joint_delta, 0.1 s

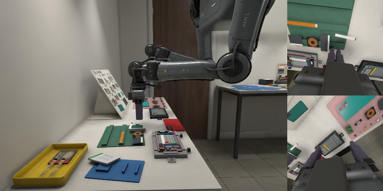R joints -15 7 -6 127 13 -112 25, 329 -250 163, 0 -1 -100, -50 -87 1, 94. L joints 3 0 -31 92 6 -96 23, 400 55 56, 0 2 -100, -4 -100 -2, 8. Torso joints 559. Base. Camera 377 775 273, 0 -99 -17, -100 0 -3

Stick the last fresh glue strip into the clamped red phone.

R500499500500500500499500 L573455473395503517517501
